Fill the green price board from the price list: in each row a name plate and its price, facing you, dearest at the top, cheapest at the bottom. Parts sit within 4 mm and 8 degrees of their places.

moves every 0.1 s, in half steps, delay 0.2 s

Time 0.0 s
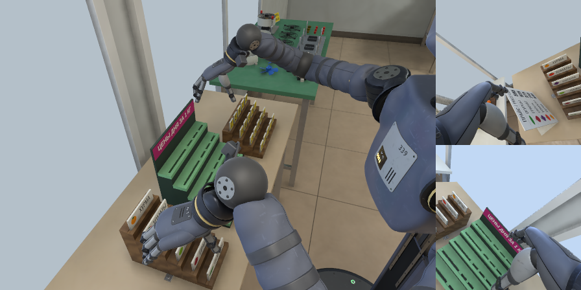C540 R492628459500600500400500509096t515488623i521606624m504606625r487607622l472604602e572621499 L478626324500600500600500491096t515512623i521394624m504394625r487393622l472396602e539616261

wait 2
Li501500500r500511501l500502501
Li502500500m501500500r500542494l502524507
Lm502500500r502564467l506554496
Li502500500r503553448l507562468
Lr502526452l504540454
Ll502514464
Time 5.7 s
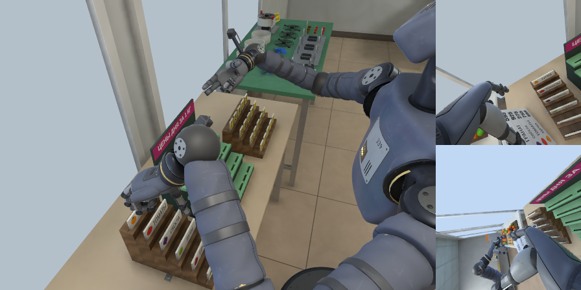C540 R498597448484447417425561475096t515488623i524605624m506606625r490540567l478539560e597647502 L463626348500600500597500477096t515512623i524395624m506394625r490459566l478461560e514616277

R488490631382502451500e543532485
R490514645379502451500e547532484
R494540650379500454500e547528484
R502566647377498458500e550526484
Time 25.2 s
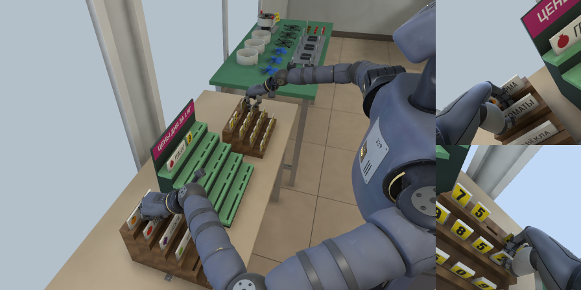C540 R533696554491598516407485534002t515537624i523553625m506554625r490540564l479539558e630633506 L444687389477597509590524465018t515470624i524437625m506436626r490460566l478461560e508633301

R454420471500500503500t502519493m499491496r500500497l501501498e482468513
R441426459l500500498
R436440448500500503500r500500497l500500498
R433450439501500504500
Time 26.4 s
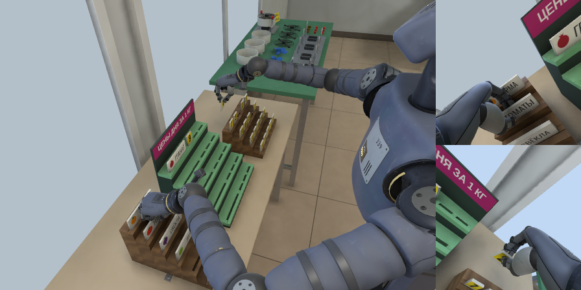C540 R495666516484597518408479534001t515537624i523553625m506553625r490541556l478542551e603644504 L444687389477597509590524465018t515470624i524437625m506436626r490460566l478461560e508633301

R441496413501500504500
R441498413501500504500
R446500414
R450504419503500503500
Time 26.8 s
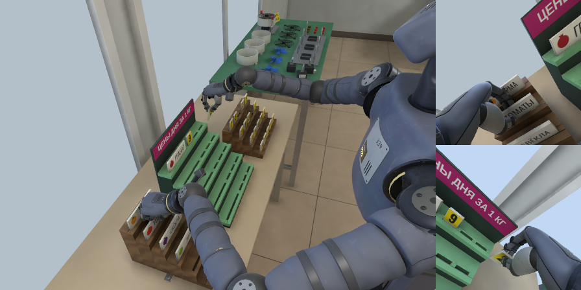C540 R482665497482597519409477534001t515537624i523553625m506553625r490542556l478542551e587652496 L444687389477597509590524465018t515470624i524437625m506436626r490460566l478461560e508633301

R455506427
R468512451500500503500
R483516475
R493512490
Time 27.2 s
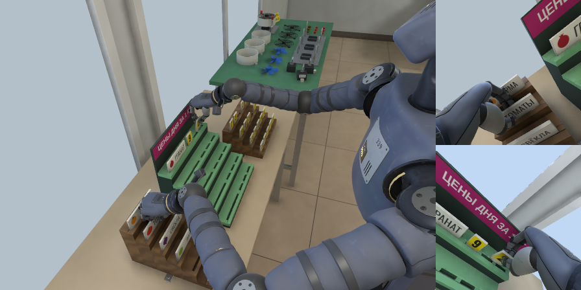C540 R472667482481596520409475534001t515537624i523553625m506553625r490542556l478542551e576656488 L444687388477597509590524465018t515470624i524437625m506436626r490460566l478461560e508633301

hold
hold
hold
R500502500503502500500
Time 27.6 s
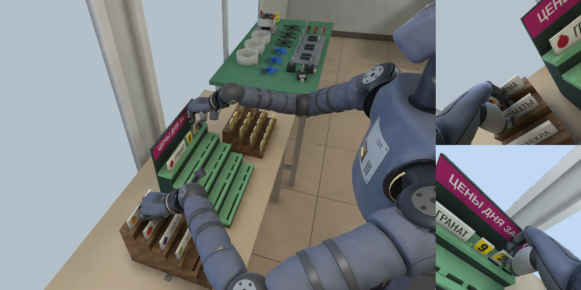C540 R471668481481596520409475534001t515537624i523553625m506553625r490542556l478542551e575656487 L444687389477597509590524465018t515470624i524437625m506436626r490460566l478461560e508633301

R501506499503504500500
R501508499
R501508501
R499510501
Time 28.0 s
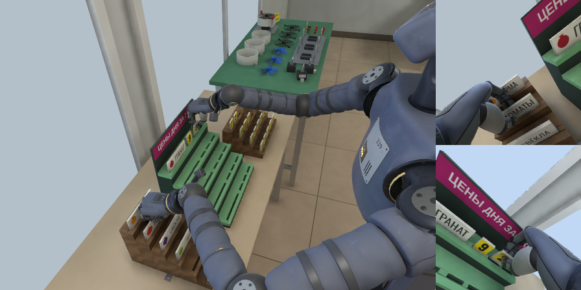C540 R472669481481596521410474535001t515537624i523553625m506553625r490542556l478542551e575657486 L444687389477597509590524465018t515470624i524437625m506436626r490460566l478461560e508633301

R497514503
R494516503
R491516502
R493510501
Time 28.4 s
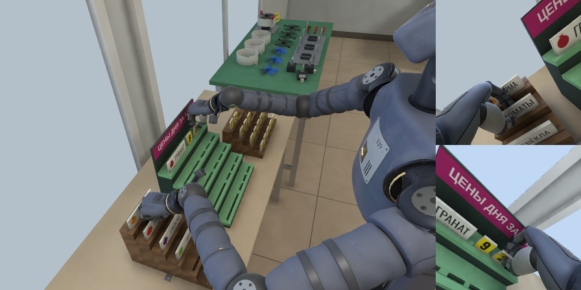C540 R471672481481596521410474535001t515537624i523553625m506553625r490542556l478542551e575658486 L444687389477597509590524465018t515470624i524437625m506436626r490460566l478461560e508633301

hold
hold
R500500500503498503500t501514495i498492497m500494497r500501500
R500500500502496509500t500505499i500497499m500498499
R503498500505494514500t500499500i500501500m500501500r500499500
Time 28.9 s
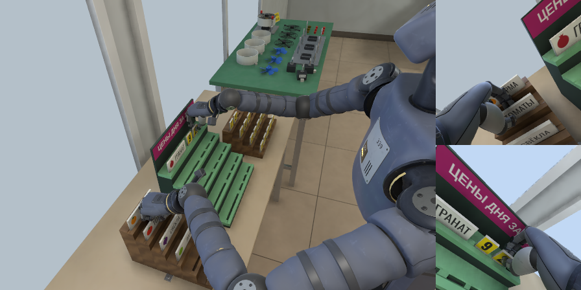C540 R470673481481596522410474535001t515538624i523553625m506554625r490542556l478542551e575658485 L444687388477597509590524465018t515470624i524437625m506436626r490460566l478461560e508633301

R503494500505492517500t500498500i500502500m500502500r500499500
R503478500504494513500t500497500i500503500m500503500
R504466507t500496500i500504500m500504500
R517472530500500500500t500493500i500508500m500507500r500500503l500500503e516478526
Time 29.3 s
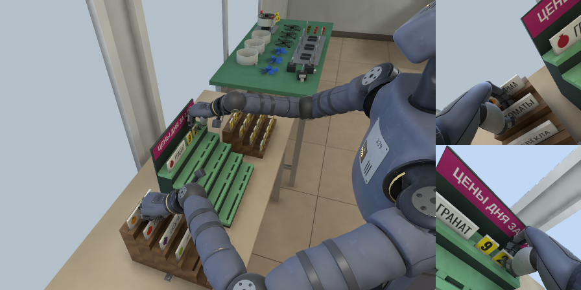C540 R470672481470593524412464530005t514535624i523555626m506556626r490542556l478542551e580659487 L444687389477597509590524465018t515470624i524437625m506436626r490460566l478461560e508633301

R535488555497500497500t501496500r500499503l500499503
R551504576497500497500r500499507l501498506
R557512589499502496500
R557516592499502496500l500500503
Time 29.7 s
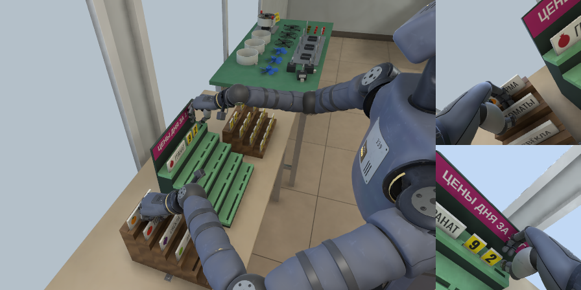C540 R475668490470593523411464529018t515530624i523563626m506563626r490541559l478541554e588655494 L443688388478597509590524465018t515470624i524437625m506436626r490460566l478461560e508633301

R556516590497500497500r500500502l500500502
R557518589499500496500r500500502l500500502
R559520590r500500502l501499502
R557522589499500496500r500500502e562448529
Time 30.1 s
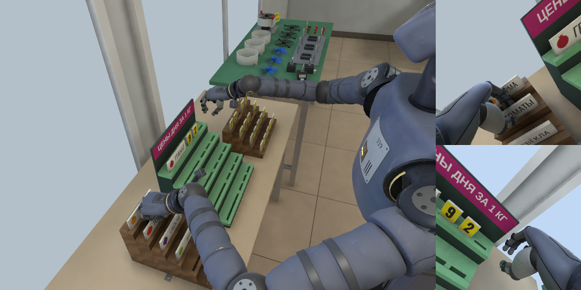C540 R488671510473594522411467530019t515530624i523564626m506563626r490540564l478540558e603647502 L444687389477597509590524465018t515470624i524437625m506436626r490460566l478461560e508633301

R557522592
R556520590499502496500
R557520589499502496500
R557522589499500496500
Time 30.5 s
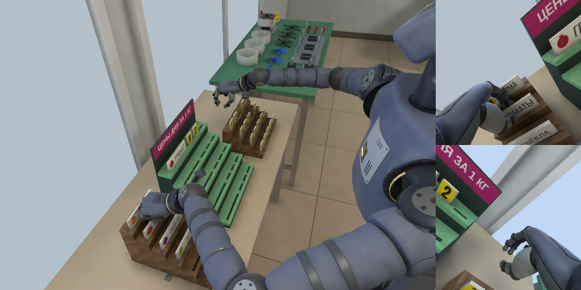C540 R501676530475594522410470531019t515530624i523564626m506563626r490540566l479539560e616636508 L444687389477597509590524465018t515470624i524437625m506436626r490460566l478461560e508633301

R557524589499500496500
R557524589
R557524589497502497500
R554524589499502496500
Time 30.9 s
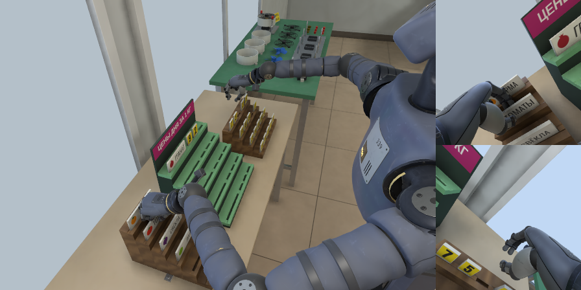C540 R513681549479595521409473531019t515530624i523564626m506563626r490540566l479539560e621626510 L444687388477597509590524465018t515470624i524437625m506436626r490460566l478461560e508633301

R550526581499500496500
R540532561
R525536539
R513540518500500497500
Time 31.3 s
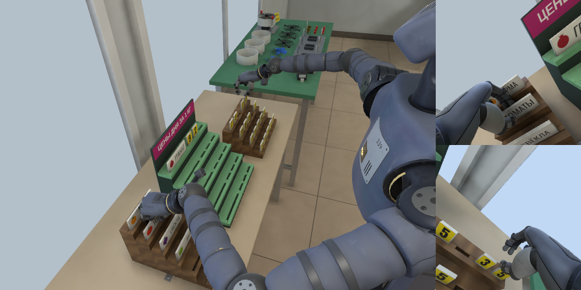C540 R525687568481596520409475532019t515530624i523564626m506563626r490540566l479539560e621627510 L444687389477597509590524465018t515470624i524437625m506436626r490460566l478461560e508633301

R501534504
R499520499
hold
hold
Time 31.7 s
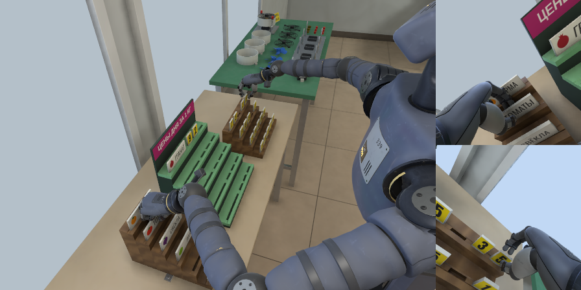C540 R527694571482596519408476533019t515530624i523564626m506563626r490540566l479539560e619633508 L444687389477597509590524465018t515470624i524437625m506436626r490460566l478461560e508633301

hold
hold
R500500500499500499500t500505500i500494499m500494499
R500500500499500496500
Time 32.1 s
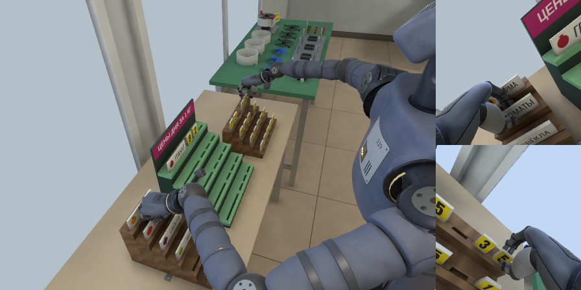C540 R527695571482596519408476532019t515530624i523564626m506563626r490540566l479539560e619633508 L444687389477597509590524465018t515470624i524437625m506436626r490460566l478461560e508633301

R499500499499500493500i500494500
R499498501497502494500t500504500i500496500m500496500
R499498501496502493500t500504500i500496500m500496500
R499496499498500491500t500504500i500495500m500496500
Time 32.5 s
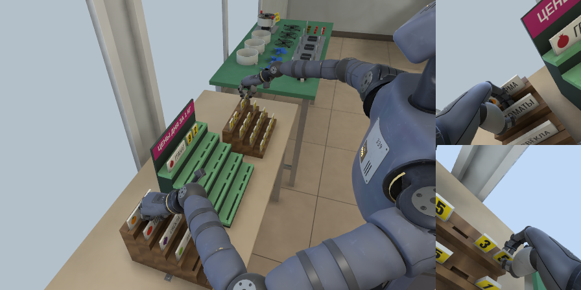C540 R527695571485597518408480533008t515535624i523558625m506557625r490540566l479539560e617633509 L444687389477597509590524465018t515470624i524437625m506436626r490460566l478461560e508633301

R499484499t500499500i500495500m500495500
R499466499t500504498i500499499m500499499
R494440497t501512496i499496498m500496498r500500498l500500498
R489422491t502521492i498495497m500495496r500500497
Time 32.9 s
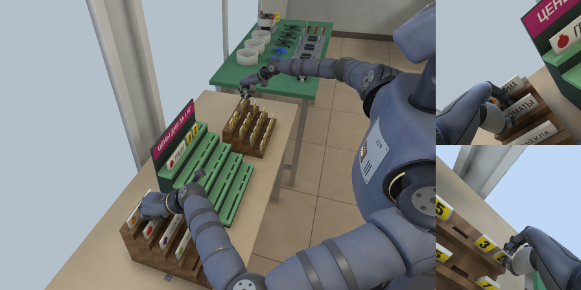C540 R527692571490598517407485533004t515535625i524554626m506554626r490540566l479539560e617631509 L444687389477597509590524465018t515470624i524437625m506436626r490460566l478461560e508633301

R474412475500500503500t502521493i498492497m499492496l501500497
R459412459r500500497l501501497
R447424443501500504500t502518493i498490496r500500497
R441440430l501500498
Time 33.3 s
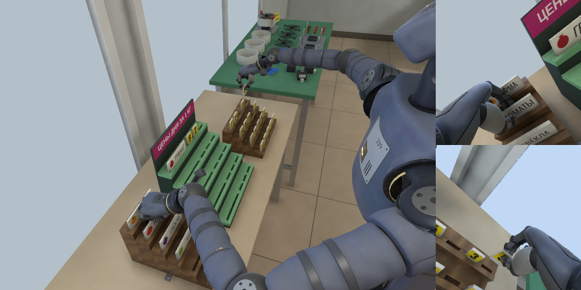C540 R523675567488598517407483533001t516539624i523555625m506554625r490540563l479539557e618623511 L444687389477597509590524465018t515470624i524437625m506436626r490460566l478461560e508633301

R440456420500500503500r500500497l500500498
R439468413501500504500
R439480407r500501497l500500498
R440488406500500503500
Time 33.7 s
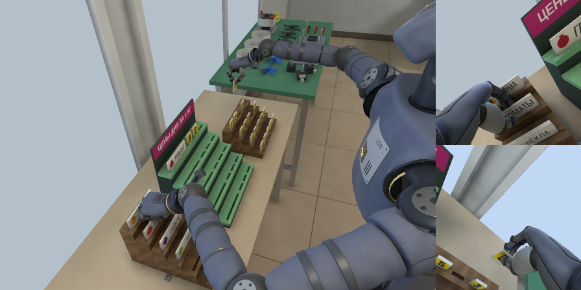C540 R510663551486597518408481534001t515539624i523555625m505554625r490540560l479540554e614625511 L444687389477597509590524465018t515470624i524437625m506436626r490460566l478461560e508633301

R442496404500500503500r500501498l500501498
R443502403501500504500
R445506401
R447508402500500503500t501517493m500491495r500501499l500501499
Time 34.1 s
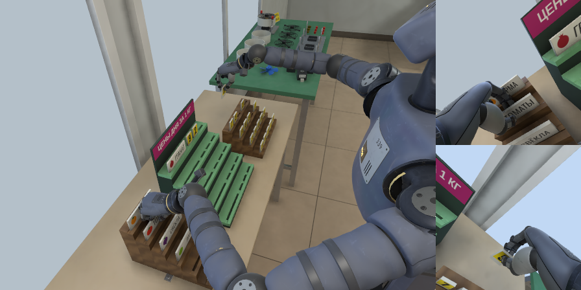C540 R497661531484597519408478534001t515539624i523555625m505554625r490541557l479540552e605633509 L444687389477597509590524465018t515470624i524437625m506436626r490460566l478461560e508633301

R447510402501500504500
R449514403e440536471
R452516406501500501500r499501499e440532468
R455516416503500503500e445530467
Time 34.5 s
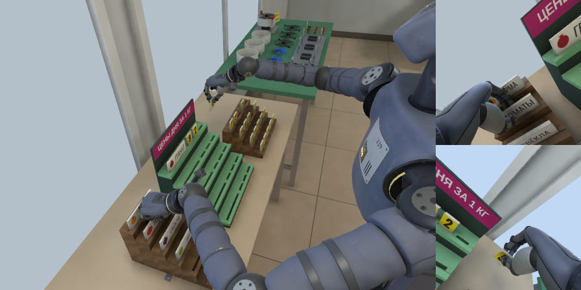C540 R485663509481596520409476534001t515538624i523554625m506554625r490542556l478541551e592642503 L444687389477597509590524465018t515470624i524437625m506436626r490460566l478461560e508633301

R469520439
R483520467
R493514487
hold
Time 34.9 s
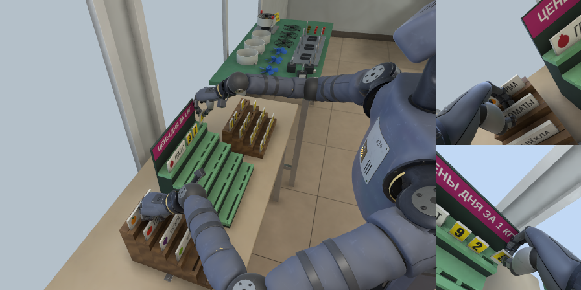C540 R476667493480596521409474533001t515538624i523554625m506554625r490543556l478542551e583648497 L444688388478597509590524465018t515470624i524437625m506436626r490460566l478461560e508633301

hold
hold
R503502500496496501500
R503504503494492503500
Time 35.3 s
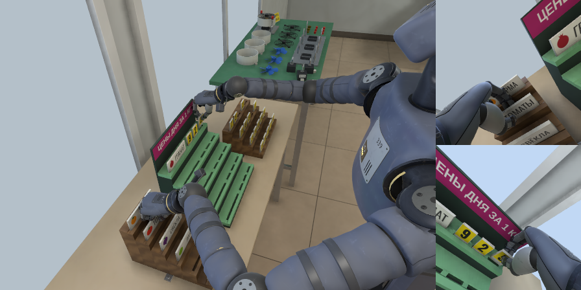C540 R476668493480596521409474533001t515538624i523554625m506554625r490543556l478542551e583648497 L444687389477597509590524465018t515470624i524437625m506436626r490460566l478461560e508633301

R503506503
R501508501
R500510500
R497512500
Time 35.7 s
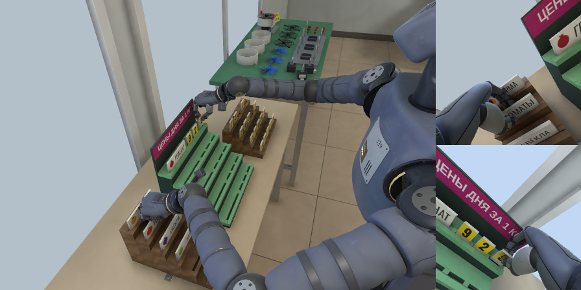C540 R476670493478596518409474531001t515538624i523554625m506554625r490543556l478542551e585648498 L444687389477597509590524465018t515470624i524437625m506436626r490460566l478461560e508633301

R494514503
R493516504
R494510503
hold
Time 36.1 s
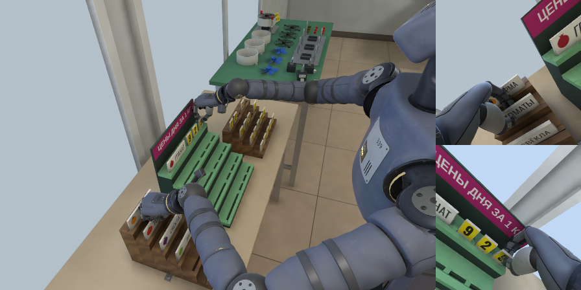C540 R476672493478596518409474531001t515538624i523554625m506554625r490543556l478542551e585649497 L444687388477597509590524465018t515470624i524437625m506436626r490460566l478461560e508633301

hold
R500500500503500503500t501513495i499493497m500494497 L499500499497500497500t500497500i500504500m500505500
R501500499504500507500t500505499i500497499m500498499 L497498500497500494500t500496500
R501498499507500513500t500499500i500501500m500501500 L497496500497500494500i500505500m500506500
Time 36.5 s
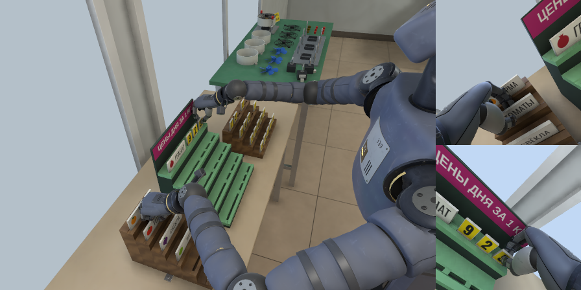C540 R475673493478596518409474531001t515538624i523554625m506554625r490543556l478542551e585649497 L444687388478597509590524465018t515470624i524437625m506436626r490460566l478461560e507633302

R501492499509500516500t500498500i500502500m500502500 L497498500496500493500t500496500i500505500m500506500
R501476499508502512500t500497500i500503500m500503500 L497500500498498491500t500497500i500505500m500506500
R506462503501502504500t500496500i500504500m500504500 L500496500498500491500t500497500i500505500m500506499
R522470518496500498500t500493500i500507500m500506500r500500503l500499504 L500486500t500496500i500505500m500505499
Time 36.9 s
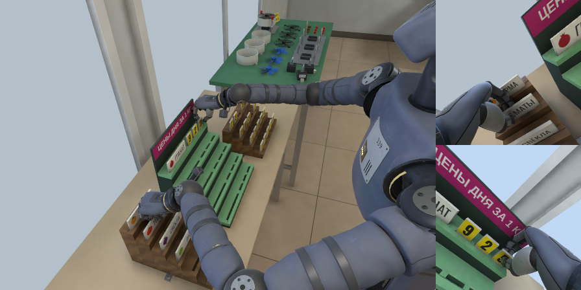C540 R475672493470593523411464529005t515536624i523556625m506556625r490543556l478542551e588651497 L443687388483598506592518464007t515465624i524443625m506444626r490460566l478461560e507631303

R542488534494500497500t500495500m500506500r500499504l500499503 L500474503499500499500t500499500i499501500m500501499
R563514551493500495500t500497500r500498507l501498506 L508466514t501491497i499503498m500504498r500500499l501500499
R574534560490500495500r500499504l501499503 L520466531t502484494i498506497m499507496r500500497l501500497
R577548563489500494500r500501504l500500503e585454533 L532474555499500499500t502480492i498508496m499509495
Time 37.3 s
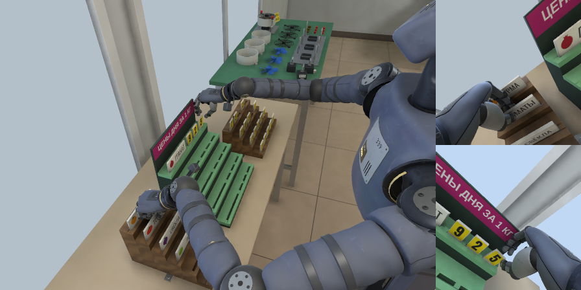C540 R481667498470593521412465531018t515530624i523563625m506563625r490542559l478541554e597646502 L443684389486599505592515464004t515465625i524446626m506446626r490460566l478461560e506629304

R574554562489500494500r500500502l500500502 L539482575t502482493r500500497e489492556
R571558560489500494500r500500502l501499502 L543488585t502482493i498510496m499510495r500500497l501499497e490494569
R564560555490502495500l501499502 L543490588499500499500e494498576
R548560537493502495500r500500501 L544490590500500497500r500500497e498500581
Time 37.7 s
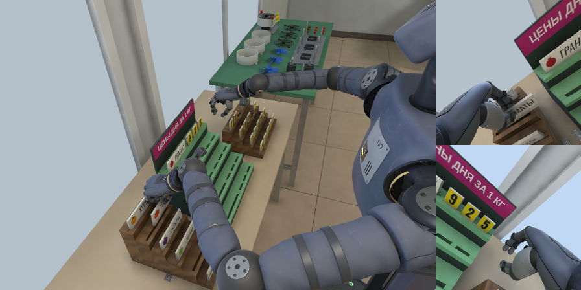C540 R498678512474596514410471533019t515530624i523564625m506564625r490541564l478540558e614635508 L451678402487599505592514464001t515462624i523446625m506447625r490460563l479461557e504627315

R527556521494500497500r500499501 L543490591500500497500i498509497r500499497l500500498e504500581
R512546508 L542494589e508500585
R504536502r500499501 L539496589r500499497l500500498e513498585
R500520500 L535498582499500499500
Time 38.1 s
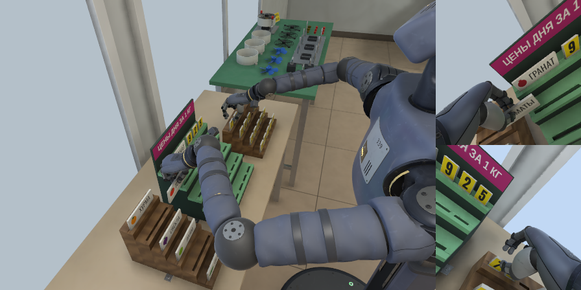C540 R507691519477597508410475535019t515530624i523564625m506564625r490541565l479539559e619634508 L460677422489599504593512464001t515463624i524447625m505447625r490460559l479460554e504627333

R500508500 L531502572
L521512546m500509496r500499499l500499499
L509520522
L501514504
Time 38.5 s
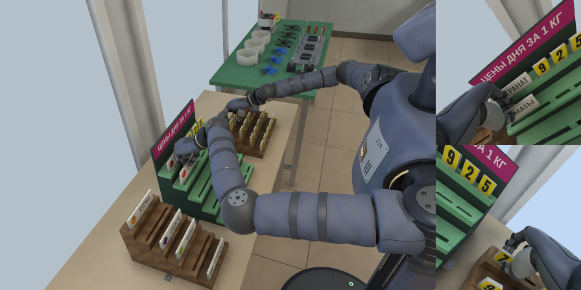C540 R507695519477597508410475535019t515530624i523564625m506564625r490540566l479539559e619635508 L468677439490599503593511464001t515463624i524447625m505447625r490459557l479460552e508628348

L500504500t501482493r499499499l500499499
hold
hold
hold
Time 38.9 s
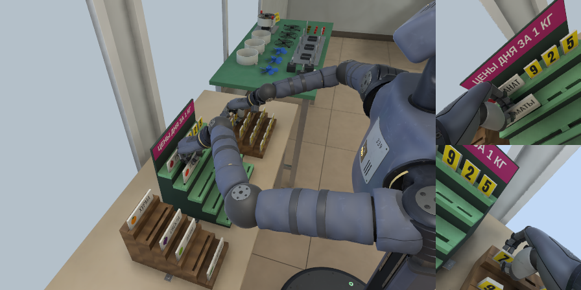C540 R507695519477597509410475535019t515530624i523564625m506564625r490540566l479539559e619635508 L468679440489599503593511464001t515463624i524447625m506447625r490458556l478459551e509629349

hold
L496502498503502497500
L494504497507504496500
L496506498
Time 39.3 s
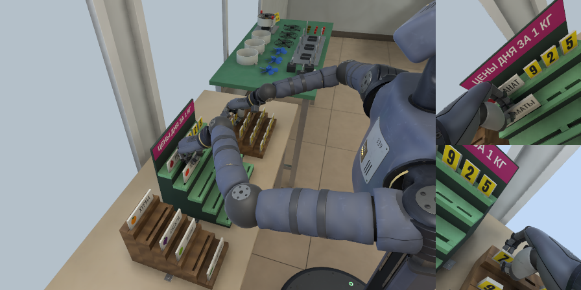C540 R507695519477597509410475535019t515530624i523564625m506564625r490540566l479539559e619635508 L468679441490599504593511464001t515463624i524447625m506447626r490458556l478458551e509629349

L499508499
L500510500
L500512500
L500514500
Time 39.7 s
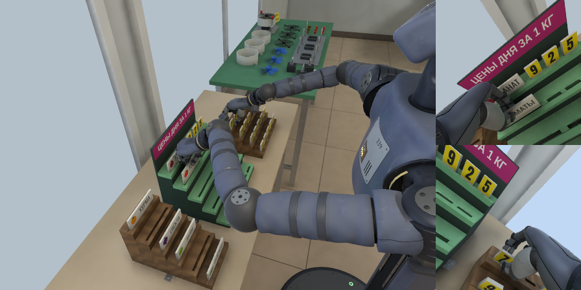C540 R507695519477597509410475535019t515530624i523564625m506564625r490540566l479539559e619635508 L467681440491599507592511463001t515463624i524447625m506447626r490458556l478458551e509630348

L500514497
L500510497
hold
hold
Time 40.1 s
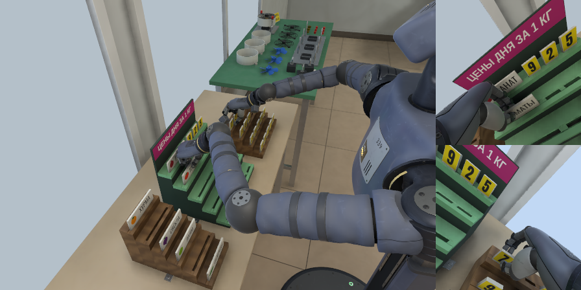C540 R507695519477597509410475535019t515530624i523564625m506564625r490540566l479539559e619635508 L467684440491599507592511463001t515463624i524447625m506447626r490458556l478458551e509632348

R500500500499500496500t500504500i500496500m500496500 L501500501501500504500t501486495i498507497m500507496r500499500
R499500499497500494500i500495500 L503500500502498509500t500495499i499502499m500502499
R497498500497500494500t500504500i500495500m500495500 L503498497504498516500t500501500i500499500m500499500r500501500e496498493
R500498500498500491500t500504500i500495500m500495500 L503494497503498521500t500502500i500498500m500498500r500501500
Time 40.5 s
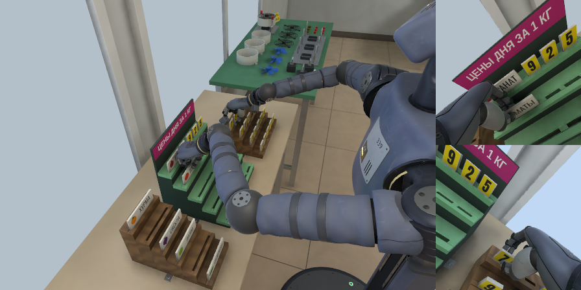C540 R507695519479597508409478535016t515531624i523562625m506562625r490540566l479539559e618635508 L467684441489599507592513463001t515463624i524447625m506447625r490458556l478458551e509632348

R500498500498500491500t500504500i500495500m500495500 L501478499502498514500t500503500i500497500m500497500
R499496501496502493500t500504500i500495500m500495500 L504464496t500504500i500496500m500496500
R499486499t500504500i500494500m500495500 L511468474t500507500i500492500m500491500r500501502l501502502
R499470496500500497500t500499500m500495500 L519486447t500504500m500493500r500501506l501502505
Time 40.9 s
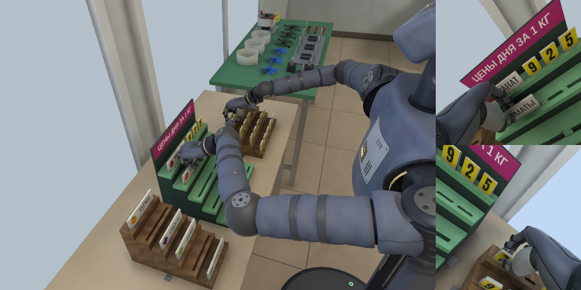C540 R507694519484599506408483536005t515536624i524556626m506556625r490540566l479539559e616635508 L467681440478597509591524465007t515466624i524444625m506444626r490458556l478458551e508631346

R494452481t501507497i499496498m500498498 L526506422e485508422
R489446464t501516494i498494496m499495496r500500497l500500498 L529524408500500500500e488510410
R476452438t502523491i498493496m499494495l501500497 L528536403r500500502l500500504
R462460418499500499500t502520492m499492496r500500497 L528542406r500500502l500500504
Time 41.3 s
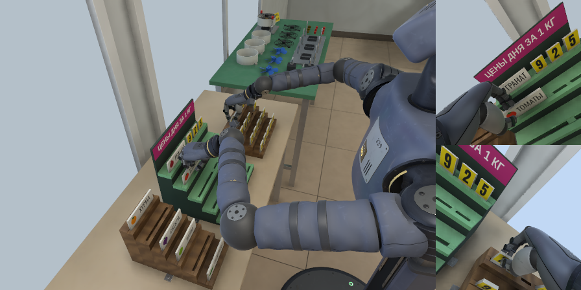C540 R506687516486599505408485536003t515535624i524552626m507553625r490540566l479539559e615632509 L472679427478597509590524465019t515471624i524437625m506437626r490459561l479461555e505632330

R454468409t503519493r500500497l501501497 L526546408r500500502
R452474406500500497500i498491496r500500497 L525548409r500500502e513518414
R450480405t502518493l501500498 L525550409r500500502e516512417
R449482406499498499500r500501497l500500498 L525550409r500500502e523514419
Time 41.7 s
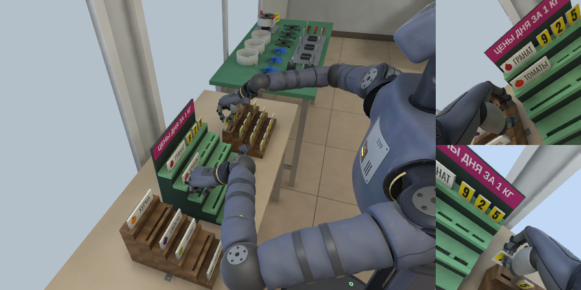C540 R498679499487599505408486536001t515538624i524554625m506554625r490540562l479539556e603642505 L478688407478597509590524465019t515471624i524437625m506437626r490459564l478461559e507637311

R447486407 L526550411e529514419
R447490410499500499500r500501497l500500498 L525550412e532510422
R447496416 L525554415e536512426
R451504426r500501498l500501498 L522556420e537512434
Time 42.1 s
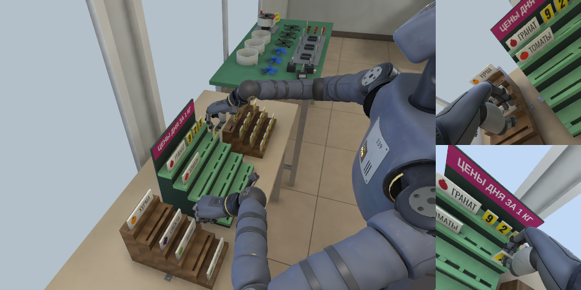C540 R487675478488599504407488536001t515538624i524553625m506554625r490541559l479540553e586650497 L484699387478597509590524465019t515471624i524437625m506437626r490459566l478461559e513639293

R467516452 L517554441e530512456
R484524477500500500500 L511550465e521516478
R496518496r499501499l500501499 L505542487e511518498
R500508503 L501534499e505516506
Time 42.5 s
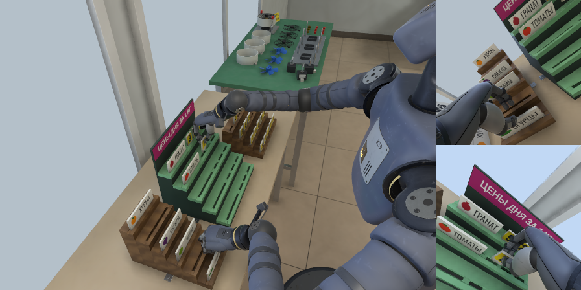C540 R478677464489599504407488536001t515538624i524553625m506554625r490542557l478540551e576654489 L488711372478597509590524465019t515471624i524437625m506437626r490459566l478461559e520642282

L501518501e503508506
hold
L499500499
hold
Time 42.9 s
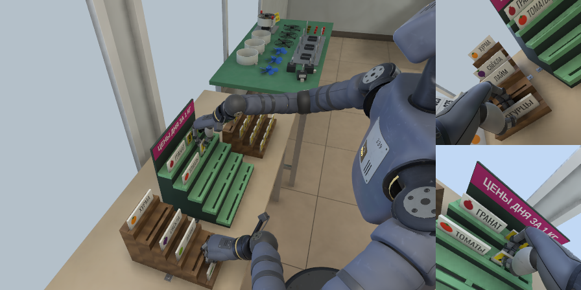C540 R477679465489599504407488536001t515538624i524553625m506554625r489542556l478541551e576654489 L489717371478597509591524465019t515471624i524437625m506437626r490459566l478461559e520644283

R500500500500500497500
R499504501499504496500
R497508503499508496500
R497508503499506496500
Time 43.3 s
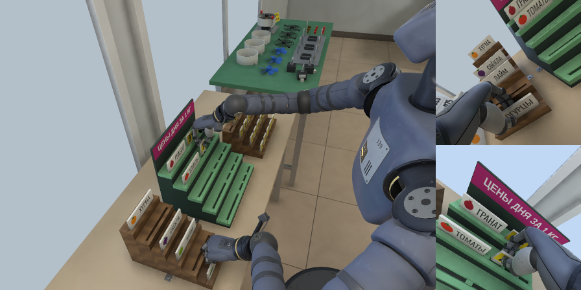C540 R477679464490599504407490536001t515538624i524553625m506554625r489542556l478541551e575654488 L488717371478597509590524465019t515471624i524437625m506437626r490459566l478461559e520644283

R500508500
R500510500
R500512500
R500514500
